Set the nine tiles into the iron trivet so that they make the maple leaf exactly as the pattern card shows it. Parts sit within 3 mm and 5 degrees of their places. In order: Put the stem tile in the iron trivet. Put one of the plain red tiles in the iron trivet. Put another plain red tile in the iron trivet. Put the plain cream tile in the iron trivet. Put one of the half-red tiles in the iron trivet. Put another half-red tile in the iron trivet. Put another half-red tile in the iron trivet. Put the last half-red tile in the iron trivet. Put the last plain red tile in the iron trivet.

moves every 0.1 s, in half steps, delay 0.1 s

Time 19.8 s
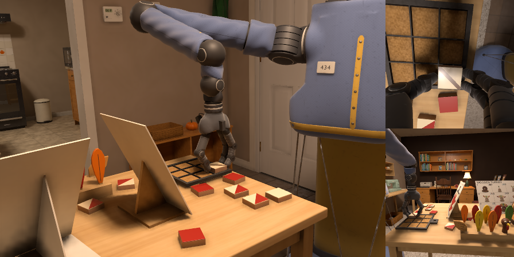C514 R514603535501600501581499559053t500462676i515537678m485537678e456477616

Rt500499500
Rt500498500m500501500
R502494499t500495500i500504500m500504500
R503476501
R506456498
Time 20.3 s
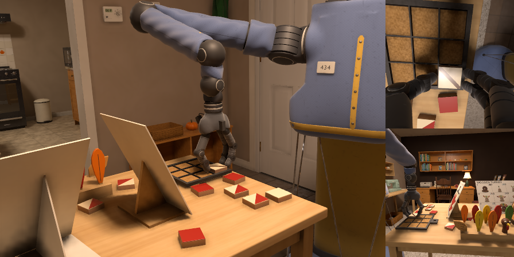C514 R514602535501600501581499559059t500459676i515540677m485540678e456476617

R516444481500496500500
R530446461501492502500t500499501i500501501e511458455
R544466441501490502500e513460419
R554492433502490499500e511476402
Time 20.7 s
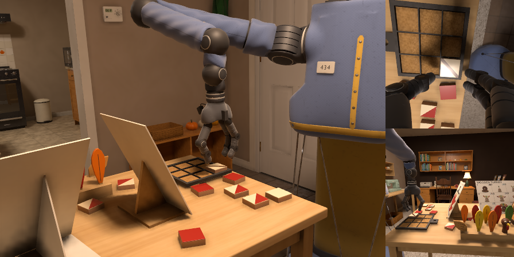C514 R518592529501600500579499562063t500456676i515542678m485542678e458468607

R548518440502490499500e506500406
R538532454500492500500e501514427
R521534477498492501500e498522460
R509528495498492501500e495520487
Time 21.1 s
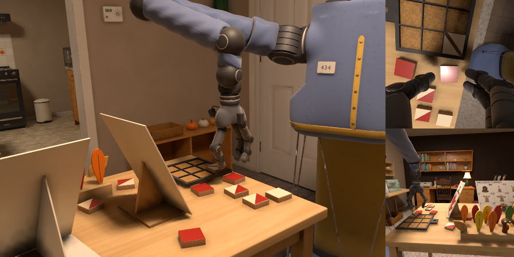C514 R527596518501600501574499567064t500456677i515543678m485542678e460469590

R503516501497494499500
hold
hold
hold
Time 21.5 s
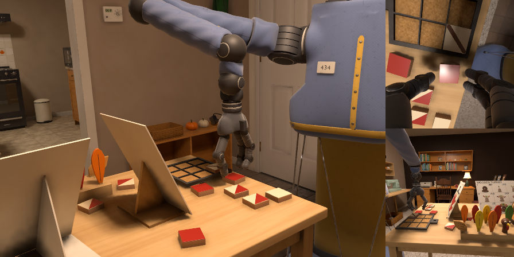C514 R527600518501600500572499569064t500456677i515543678m485542678e460470589

R504506499
R503516497501500502500
R501524497
R502524499t500505500i500495500m500496500
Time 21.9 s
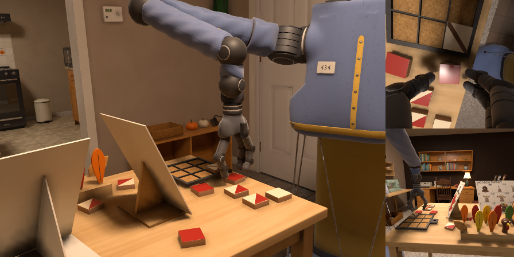C514 R527604517500600501572499569063t500456677i515543678m485542678e459472587

R503518501t500512500i500488500m500489500
R503510501t500507499i500494499m500495500
Rt500502499
Rt500505499i500496499m500497500
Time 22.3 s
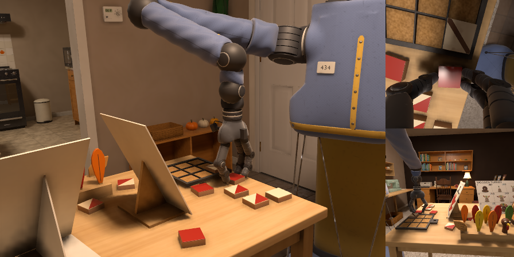C514 R527606517500600501572499569050t500463676i515536678m485536678e459474586

Rt500516497i500488498m500489498
Rt500525493i500481496m500481496
Rt500528490i500478494m500479494
Rt500527491
R504496500t500524492i500480495m500481495
R504478500i500481495m500482495
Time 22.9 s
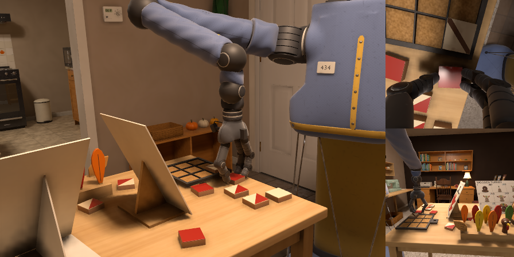C514 R527606517500600501572499569046t500466676i515534678m485534678e459474586

R501456502t500523493
R490438514500504500500t500522493e502466551
R478434532500506500500e499468577
R459450558500506500500i500482496m500483496e491488610
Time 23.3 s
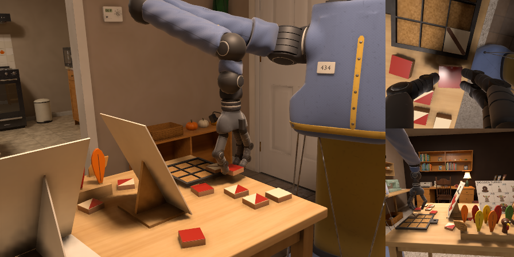C514 R525595521500600500574500568046t500466676i515534678m485534678e459468595

R446470578500506500500e489510632
R438488587500508500500e491528644
R440498586502508499500e496536640
R449508574503506501500t500521494e499538618
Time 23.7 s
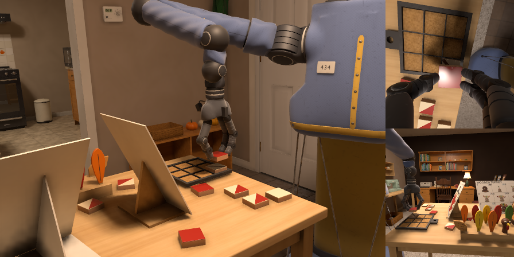C514 R512592538501600500577499564046t500466676i515534678m485534678e457472624

R459514558501506502500
R478522532501506502500
R494524513503506501500
R500516500
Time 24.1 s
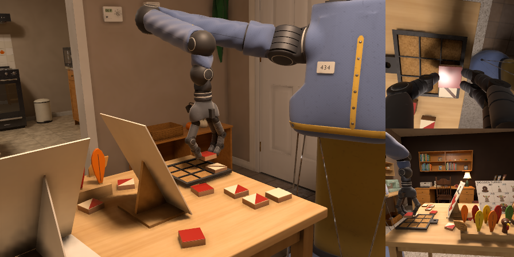C514 R506596546501600500579499561046t500466676i515534678m485534678e457478635

R502504499501502502500
Rt500520494i500483496m500484496
hold
hold
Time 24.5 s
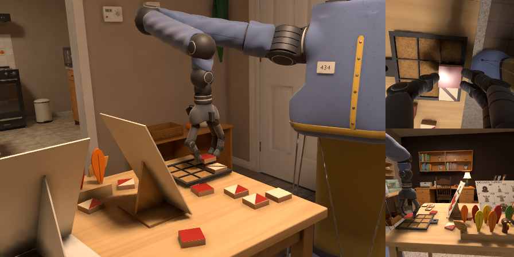C514 R506597546501600500580499560046t500466676i515534678m485534678e457479635

R502502499500502500500
R502506499
R502512499500502500500
R502514499
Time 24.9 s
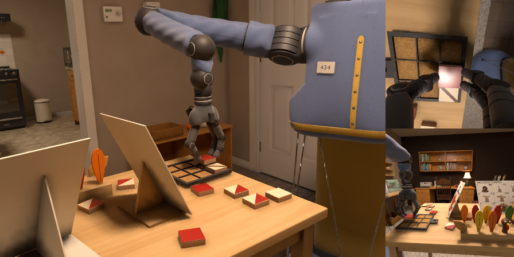C514 R506599546501600500581499559046t500466676i515534678m485534678e457480635

R503512501
R504508500t500516496i500487497m500488497
R504508500t500505499i500496499m500496499
R503506501t500499500i500501500m500501500
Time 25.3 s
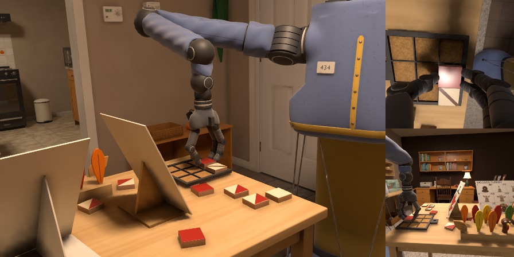C514 R506602546501600500581499559047t500465676i515534678m485534678e456481634

R503502501t500498500i500502500m500502500
R502500499t500497500i500503500m500503500
Rt500497500i500504500m500504500
hold
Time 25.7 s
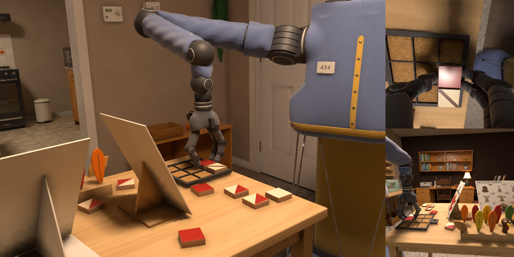C514 R506603546501600500581499559054t500461677i515538678m485538678e456482634

Ri500503500m500502500
Ri500503500
R503494501t500496500i500504500m500503500
R503476501i500503500e505486513
R504456494t500496500e506478511
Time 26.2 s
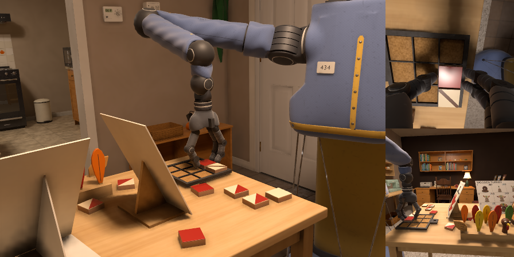C514 R506602546501600500581499559059t500459677i515541678m485540678e457480634

R509446471e505470483
R513450444m500501500e502464448
R518462415e501460410
R520474399e502464395
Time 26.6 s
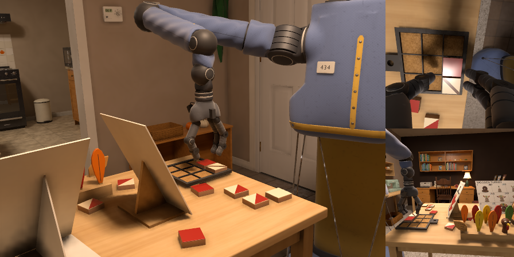C514 R508592535501600500581499559063t500456677i515542678m485542678e457472623

R522484392e505470387
R521488390e510476388
R519490391
R519492389
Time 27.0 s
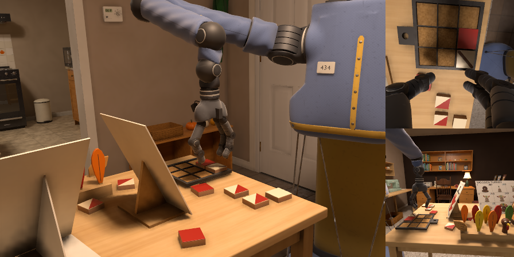C514 R511589515501600501581499559063t500456677i515542678m485542678e460465598

R517496389
R517498389498502501500e521496401
R515500390498510501500e524498404
R512500389498516501500e526504407
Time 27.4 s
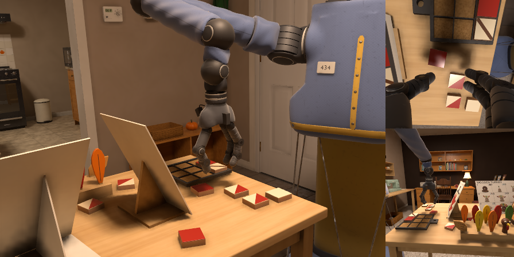C514 R515589492501600501582499558063t500456677i515542678m485542678e465464575

R510502390498520501500e526512409
R506504389498522501500e527516411
R499504387498522501500e528518415
R491508390498522501500e530520421
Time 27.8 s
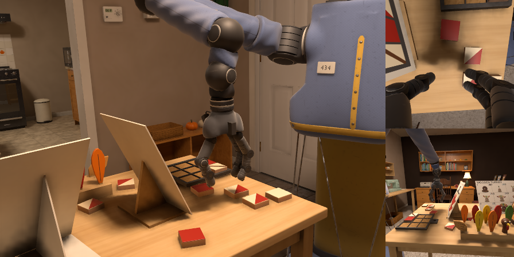C514 R516590468501600501589498545063t500456677i515542678m485542678e472466556

R476510396498522501500e528524430
R461514399496522501500e525528435
R441516411497522503500
R430520421499520503500
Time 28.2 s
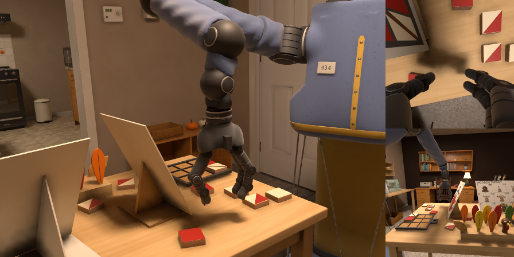C514 R509593444502600501596498529063t500456677i515542678m485542678e478470541

R432522438498514501500
R442522453
R457518471497500503500
R470512483
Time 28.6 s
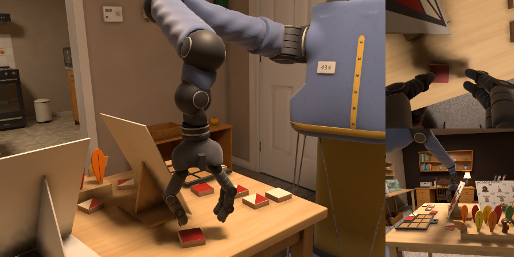C514 R497598433502600501597498523063t500456677i515542678m485542678e481476534

R485506493
R497502499
hold
hold
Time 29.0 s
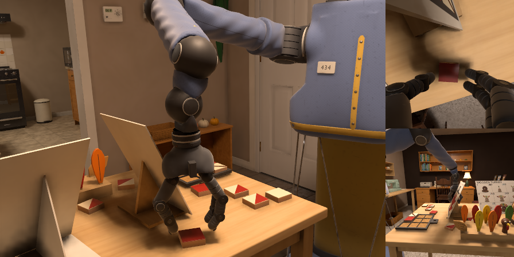C514 R494600431501600500597499523063t500456677i515542678m485542678e481477534

R499506503e502504495
R497514503501502502500
R499522503
R500524500t500504500i500496500m500496500
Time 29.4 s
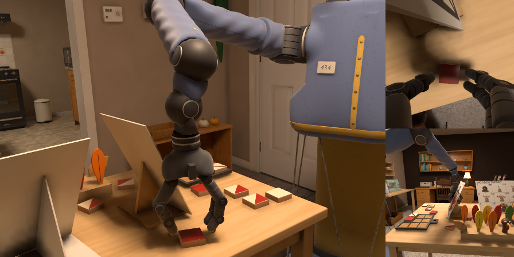C514 R494603432500600501597499522063t500456677i515542678m485542678e481478533

R500520500t500511500i500489500m500489500
R503510501t500507499i500495499m500495499
Rt500502500i500498500m500498500
Rt500503500i500498500m500498500
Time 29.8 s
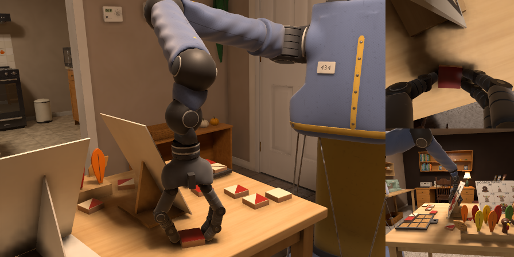C514 R493606432500600501597500522050t500463676i515536678m485536678e481480533

Rt500514497i500490498m500490498
R502498499t500524493i500482496m500482496
Rt500527490i500479494m500479494
Rt500526491
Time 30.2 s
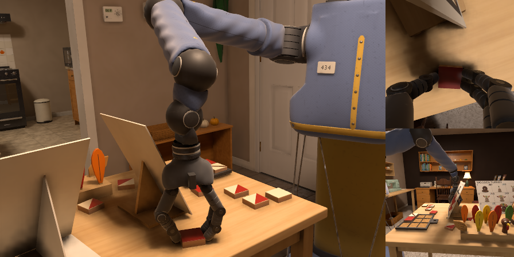C514 R493606432500600500597500522046t500466676i515535677m485535677e481480533

R503494501i500479495m500479495
R503476501
R506454504t500525492
R521440518
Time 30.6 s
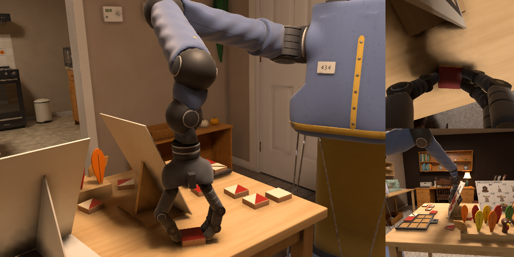C514 R494604432500600500597500522046t500466676i515535678m485534678e480478534

R541440536
R562452558t500524493i500480495m500480495e485468540
R575464575t500523493e481474546
R575474587e476482551
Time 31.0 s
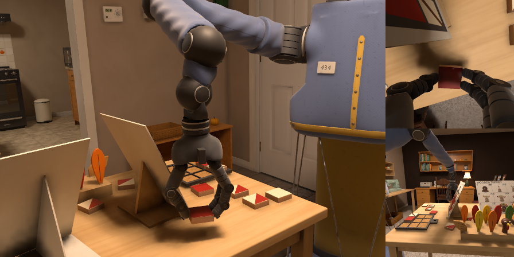C514 R505592443500600500597500522046t500466676i515534678m485534678e477470543

R568480597501504497500i500481495m500481495e472490557
R550488605501522497500t500523493e464502569
R531494612502542499500e459510579
R512500619502560499500e456518589
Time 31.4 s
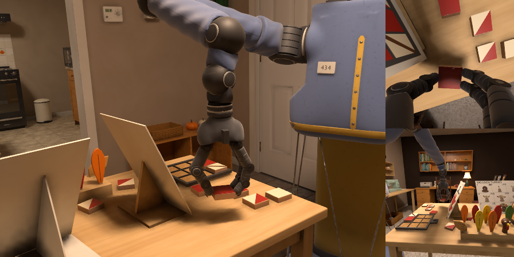C514 R515590461500600499599500512046t500466676i515534678m485534678e470469557

R498504620501570497500e456522599
R489504619501574497500e465502602
R484506619504574499500e474488601
R481506616504574499500e475500605
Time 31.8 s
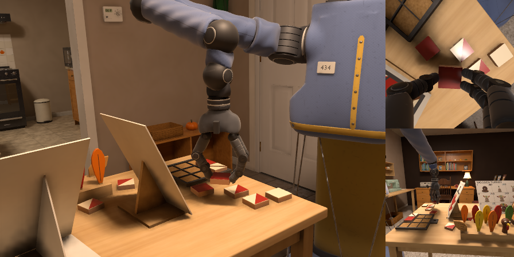C514 R513591486500600498593499463046t500466676i515534678m485534678e462469579

R476508615502572499500e472520615
R473510617502562499500e473530623
R473512612502546499500e479530621
R478516596502526499500e486530601
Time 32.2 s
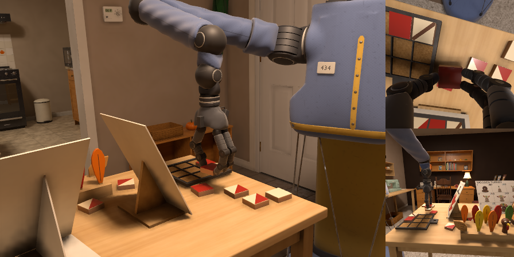C514 R507593511500600498565499424046t500466676i515534678m485534678e457473604

R483516575e490528583
R487514552e494520560
R491512533e497518537
R497506516t500522493i500482495m500482495
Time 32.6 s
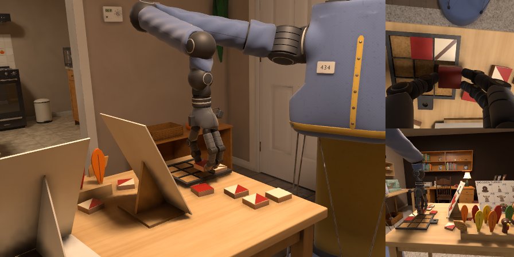C514 R503597526500600499560499420046t500466676i515534678m485534678e456477617

hold
R503496501
hold
hold
hold
